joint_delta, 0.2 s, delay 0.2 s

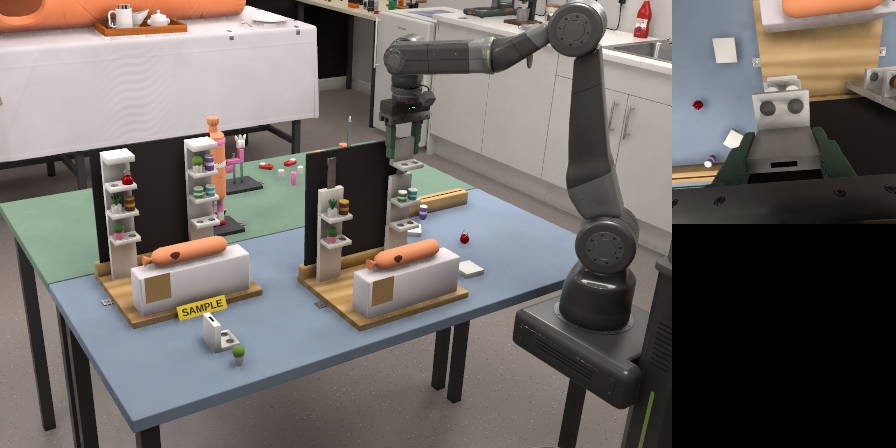R joints -33 23 75 0 82 -146, 492 205 1058, 0 0 -100, 1 100 0, 57. Torso joints 383. Base. Camera -827 1280 1607, 76 -52 -40, -55 -83 3

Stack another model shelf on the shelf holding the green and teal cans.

R499510531499460501510 B500500500
